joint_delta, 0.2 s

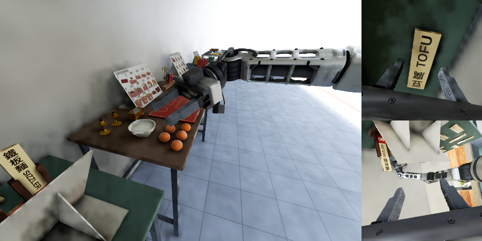R joints 117 44 -112 95 -4 64 97, 401 -40 358, -32 87 -37, -94 -34 0, 66. L joints 89 71 -113 49 -64 66 121, 442 609 59, 18 -10 -98, 51 86 0, 66. Torso joints 352. Base. Camera 128 -19 499, 84 -18 -51, -21 -98 0

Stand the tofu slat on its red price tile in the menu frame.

L469490501487519476507500 B500500500
